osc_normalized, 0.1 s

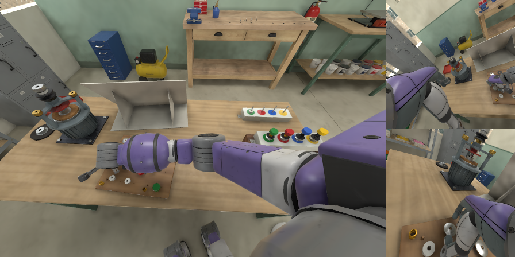R 480 203 27, -5 16 -99, 95 32 0, 26, tips 16 18 107, 16 75 107, 6 44 74, -10 40 66. L 339 382 429, 0 0 -100, -100 0 0, 96, tips 15 12 123, 21 -106 124, 4 -106 125, -12 -107 122. Base. Head -24 53. Camera 146 -30 567, 55 -25 -80, -41 -91 0

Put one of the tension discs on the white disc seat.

[0.002, 0.000, -0.022, 0.000, 0.000, 0.000, 0.46, 0.000, 0.000, 0.000, 0.000, 0.000, 0.000, 0.000, 0.000, 0.000, 0.000, 0.000, 0.000, 0.000, 0.000, 0.000, 0.000, 0.000, 0.000, -1.00, 0.000, 0.000, 0.000, 0.000, 0.000, 0.000, 0.000, 0.000, 0.000, 0.000, 0.000, 0.000, 0.000, 0.000, 0.000, 0.000, 0.000]
